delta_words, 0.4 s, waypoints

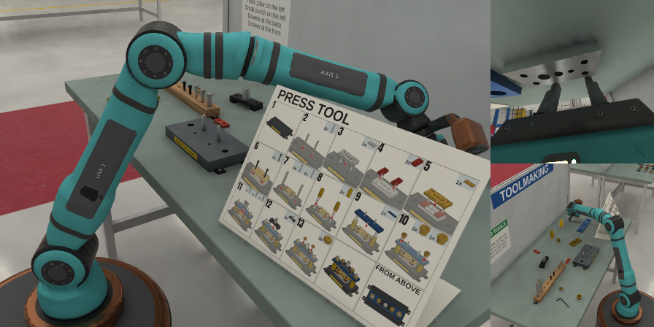R 466 524 854, 44 78 -44, 70 1 72, 46. Base. Camera 1418, 1 48 88, 100 -3 0

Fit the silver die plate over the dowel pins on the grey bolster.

R left 23 down 5 away 36 tipaway 1 open 1 B500500500
